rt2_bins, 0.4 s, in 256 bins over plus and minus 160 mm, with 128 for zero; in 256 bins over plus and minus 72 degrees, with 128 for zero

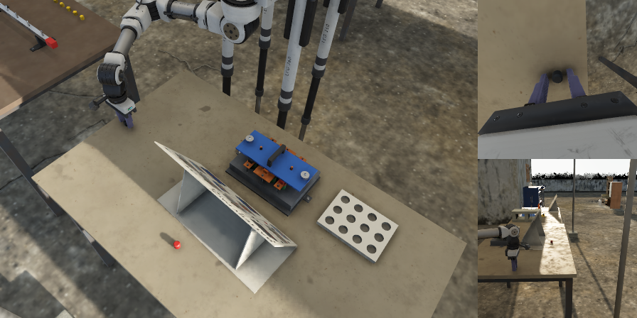R 649 -187 818, -1 0 -100, 1 -100 0, 36. Base. Camera 1097 677 1839, -47 -35 -81, -64 77 3

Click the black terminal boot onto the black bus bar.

0 128 128 128 128 128 128 255 128 128 128
